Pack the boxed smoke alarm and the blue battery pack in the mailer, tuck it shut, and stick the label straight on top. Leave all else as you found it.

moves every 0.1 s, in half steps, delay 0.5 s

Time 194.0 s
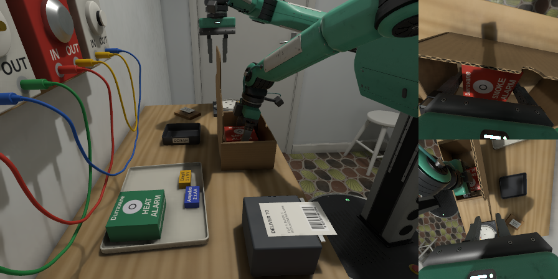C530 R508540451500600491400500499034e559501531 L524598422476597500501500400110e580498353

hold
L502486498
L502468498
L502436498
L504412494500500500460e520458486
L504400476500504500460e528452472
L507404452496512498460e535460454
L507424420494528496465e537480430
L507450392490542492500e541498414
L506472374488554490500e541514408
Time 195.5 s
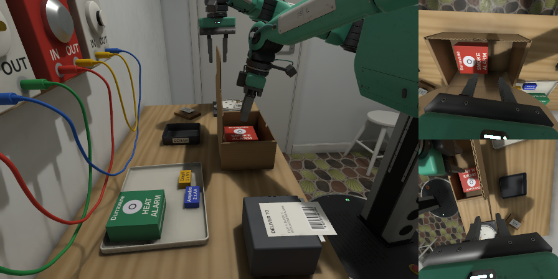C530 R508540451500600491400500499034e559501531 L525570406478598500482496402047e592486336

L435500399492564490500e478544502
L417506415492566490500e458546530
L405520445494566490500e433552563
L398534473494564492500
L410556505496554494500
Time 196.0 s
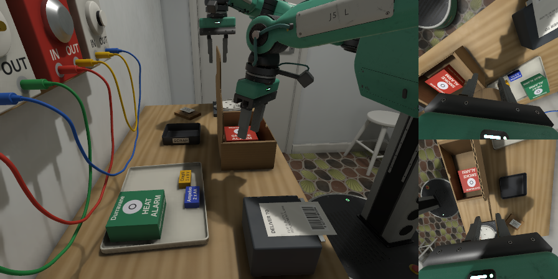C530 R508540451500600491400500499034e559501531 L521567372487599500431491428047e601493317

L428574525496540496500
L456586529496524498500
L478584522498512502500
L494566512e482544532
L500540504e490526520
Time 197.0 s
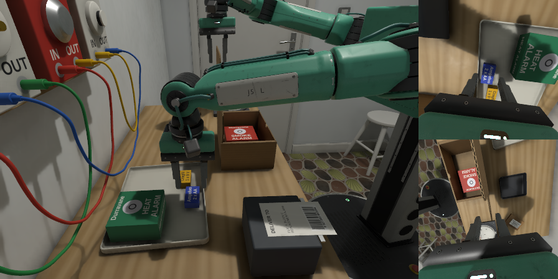C530 R508540451500600491400500499034e560501531 L488592357500600500400500500047e579522342

L504506502
L504516504500498500500
L502520504
L502520502
L502514500
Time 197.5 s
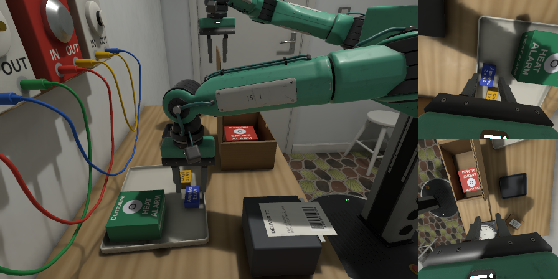C530 R508540451500600491400500499034e560501531 L487594358500600500400500500047e579523342

L498506500
L492506500
L486506500
L482506500
L488508500
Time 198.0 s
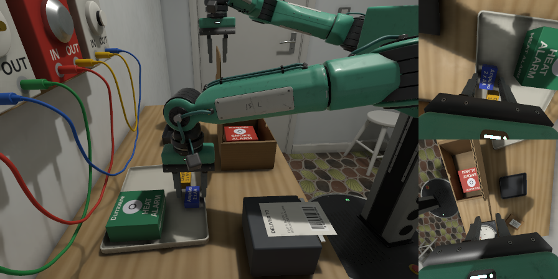C530 R508540451500600491400500499034e559501531 L487599358500600500400500500048e579525343

L496510500
L500514500
L500518500500500502494
hold
L498518500500500504494
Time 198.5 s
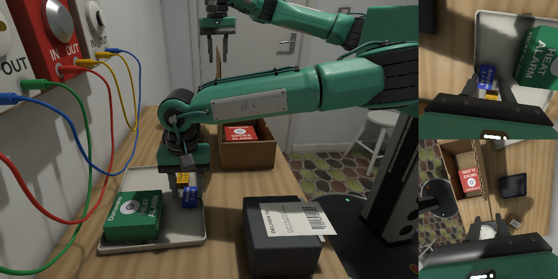C530 R508540451500600491400500499034e559501531 L484599358501600500400501499048e576529349

hold
L496518498500500504494
hold
L496518500500500506494
hold
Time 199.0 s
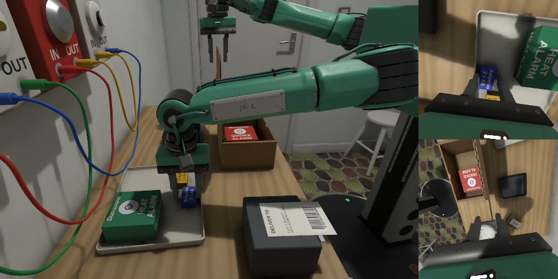C530 R508540451500600491400500499034e559501531 L485599358502600500400502499039e576530352

hold
hold
L496512500500500504494
L496506500
L496490498
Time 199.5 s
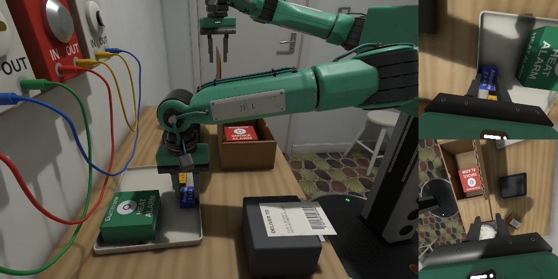C530 R508540451500600491400500499034e559501531 L485599358502600500400502499033e576530352

L498468496
L510442492e508460474
L526420488e514446460
L544410481e531434438
L562412479
L582422483
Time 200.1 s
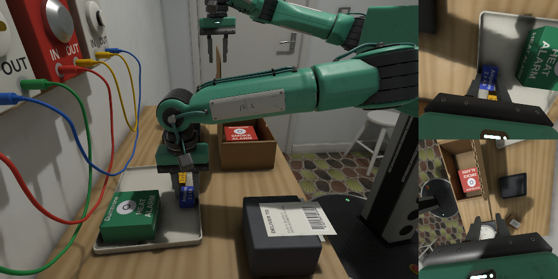C530 R508540451500600491400500499034e559501531 L484599358501600500400501499033e576529351

L596432493
L604442509e563448427
L606450529502500498500e559450443
L605466551e546464459
L599478569e532474474
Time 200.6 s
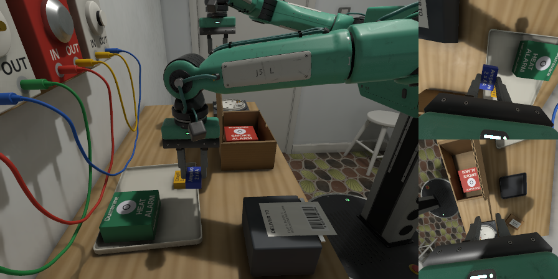C530 R508540451500600491400500499034e560501531 L492580354499600500400499499033e583513335

L581492585e510482496
L563504597e490488516
L539518608e468496540
L517526612e451502557
L497528606e445508567
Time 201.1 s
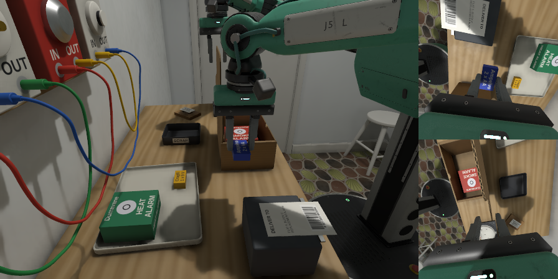C530 R508540451500600491400500499034e560501531 L518565359499600500400499500033e601498315

L485526594e447514567
L483520566e459516554
L488510540e474512536
L494502516e488508516
L500500504e494506508
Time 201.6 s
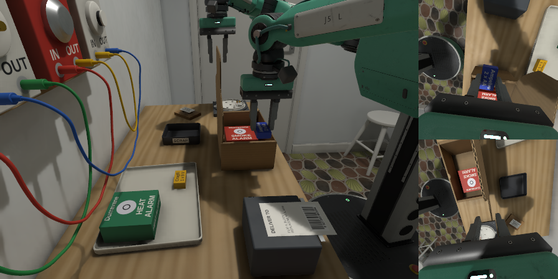C530 R508540451500600491400500499034e559501531 L532568384500600500400500500033e598495320

hold
hold
L502510500
L502526500
L500550500
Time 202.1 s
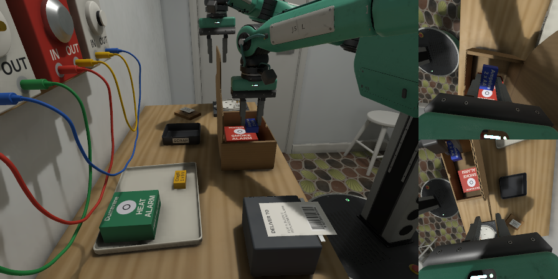C530 R508540451500600491400500499034e559501531 L528572399500600500400500500033e589497331

L500568500500498500500e484536508
L502582498e484540508
L502580498e484542508
L502568500e486540508
L502548500e490530506
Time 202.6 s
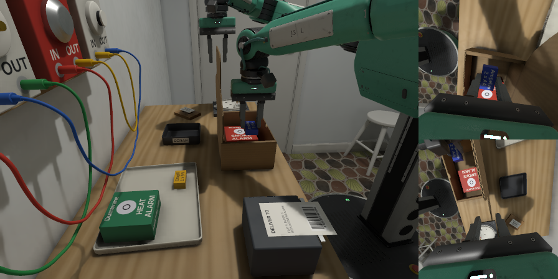C530 R508540451500600491400500499034e560501531 L528575400500600500400500500033e589498332

L502528500
L502514500500500500513
L502506500
hold
hold
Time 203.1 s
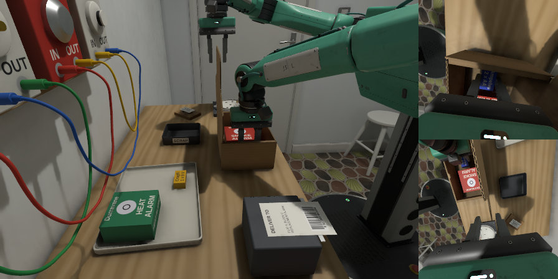C530 R508540451500600491400500499034e559501531 L528595400500600500400500499033e585508333

hold
hold
L504484500
L502468500
L502440500
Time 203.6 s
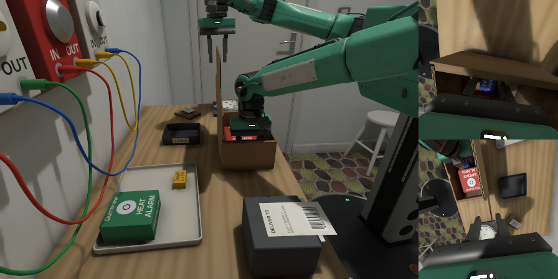C530 R508540451500600491400500499034e559501531 L528600400500600500400500499046e584510333

L504414498500500500488e514458494
L508394492502500500500e522448486
L514384484504500500500e530448476
L524386466510500500500e543458455
L529396450514500500500e553470439
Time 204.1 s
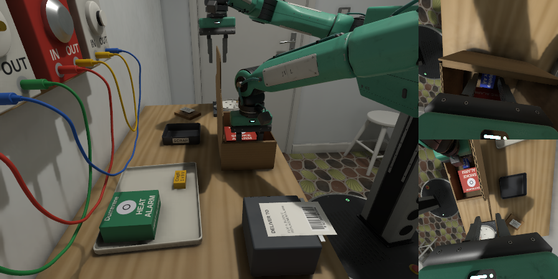C530 R508540451500600491400500499034e559501531 L528595400500600500400500499046e585509333

L515404438516500500500e551484441
L493408434516500500500e541494452
L461412444516500500500e516500480
L431418455514500500500e490500512
L412438469510500500500e466502540
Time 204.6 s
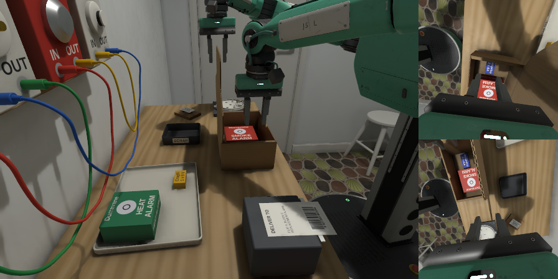C530 R508540451500600491400500499034e559501531 L532567394500600505400500499034e593496326

L408454477506500500500e453506555
L428474485e455510553
L452488489e468510542
L478496496
hold
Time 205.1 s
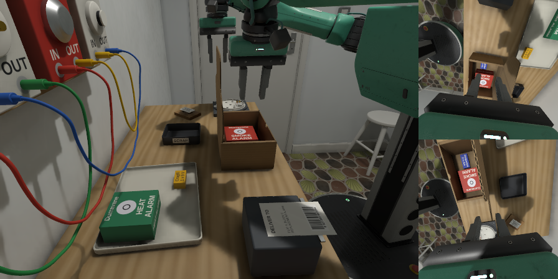C530 R508540451500600491400500499034e559501531 L522544380500598519400500499034e601493317

L502500500
hold
hold
hold
L502498502
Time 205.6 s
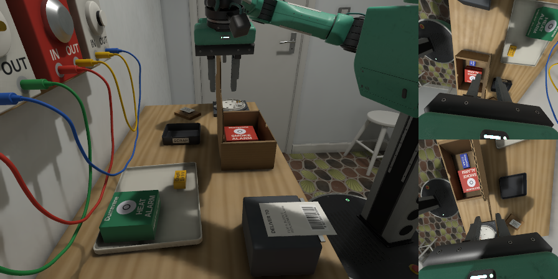C530 R508540451500600491400500499034e559501531 L508540377500598521400500499034e593494327

hold
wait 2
R500506500500500500496 L502506502500500500496
R500518502 L504516504
R498536500 L504532508
R498548500 L504544510
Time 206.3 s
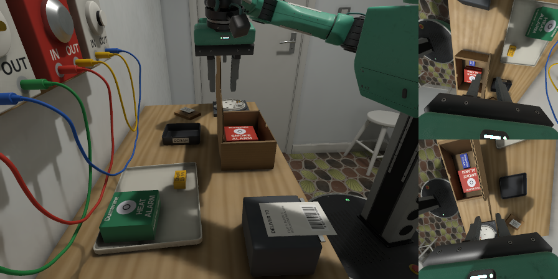C530 R508540451500600491400500499034e559501531 L507540377500598521400500499034e593494327

R500550498 L502546512
R502542498 L502540510e490516506
R502530498 L504526506
R502514500 L504512504
R502504500
hold
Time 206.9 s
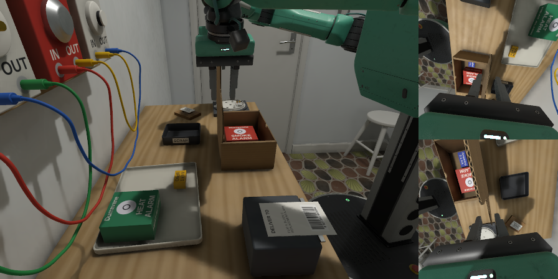C530 R507547451500600491400500499030e559504532 L508546378500598521400500499030e592497326

R502498500500500502470 L502498500500500500470
hold
R504498500500500500500
hold
hold
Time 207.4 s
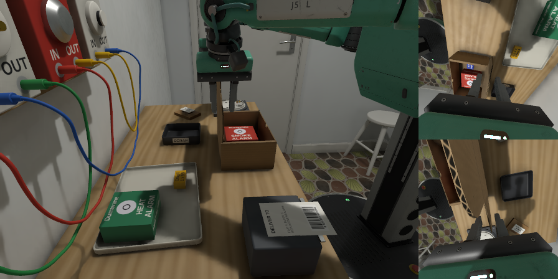C530 R507554450500600491400500499030e558508532 L508553380500598521400500499030e592499326

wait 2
R506498498500510500500 L506498502500490500500
R510498498500524500500 L510498502500476500500
R516498496500540500500 L516498504500460500500
R522498494500556500500 L522498506500446500500e518482484
R524498490500564498500 L524498510500436500500e522474486
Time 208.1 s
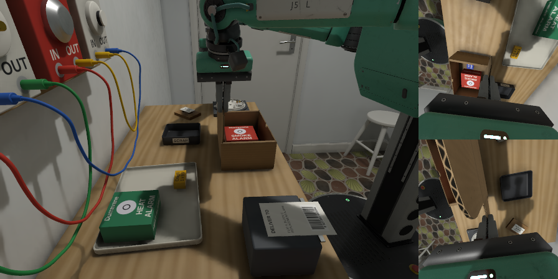C530 R507554450500600491400500499002e558508532 L508553380500598521400500499002e592499326

R524498488500566498500 L524498512500434500500e518474492
R522498486500568498500 L520498514502434500500e512474500
R520498484500568500500 L518498516502434500500e510470506
R518498482500568500500 L518498520500432502500
R516498480500566498500 L516498520500434502500
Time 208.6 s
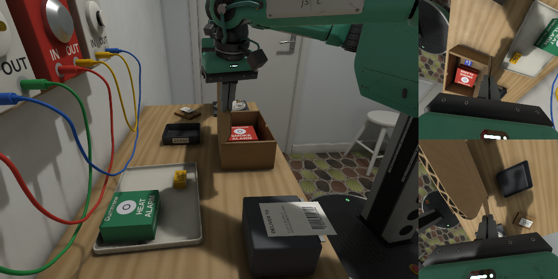C530 R510554450497600492404499526002e559507534 L510553380494598520404500472002e595497323

R516498478498566500500e496482474 L516498522502434502500
R516498478498566502500 L514498522502434504500e500466528
R516500478498568506500 L516500524504434508500e502462530
R518502478496564510500 L518502522504438512500e506464526
R524506482494552520500 L524506520504448522500
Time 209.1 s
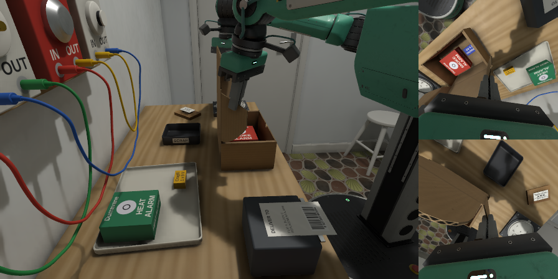C530 R515554446492600494436499577002e559503533 L515553383484598513438500422002e599488322

R532512486494540530500 L530512514504458532500e518476498
R536518490496526538500 L536518508504476538500e520494478
R536522494498514540500 L538524502503488542500e516514466
R534528498498504542500 L536530500502496542500e508530462
R532530500500500542500 L532532500500500540500e500534468
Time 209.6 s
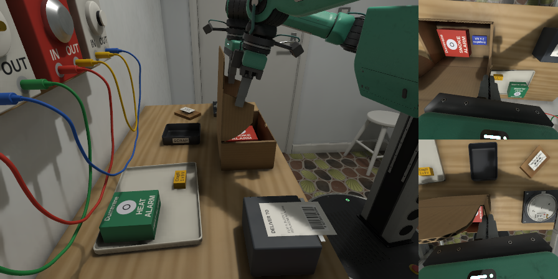C530 R518555441485599499491500600002e560498528 L519554389474597501493500400002e601478328

R530534502501500544500 L532536500498502540500
R528534502503498544500 L530538500498502540500e482566470
R526536502503496544500 L526540500496504540500e474590468
R522538502505496544500 L520542498494506540500e472596474
R518540502505496544500 L518544498494506540500e474606476
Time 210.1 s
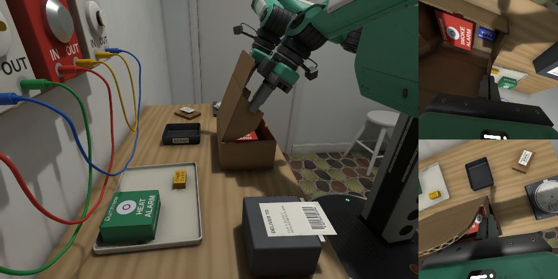C530 R527560439453588501511505599002e561493529 L527559391442581496513505401002e607477322

R516538502508496540500 L516542500494504538500e478620478
R512528500506496532500 L512532500494504530500e488600482
R508518500504496522516 L508522500494502520516e492566492
L506510502e496530496
L502504504498500502500e498514498
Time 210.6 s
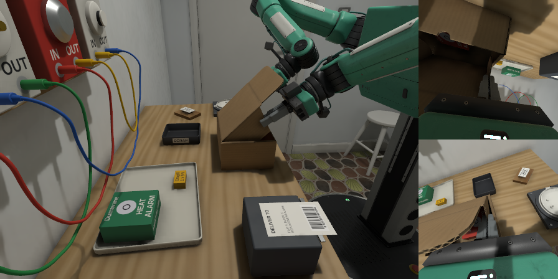C530 R533570440422562500506507600002e559495521 L534569391414552497508507401002e603495314

L500500500e500504500
hold
hold
hold
R502500500
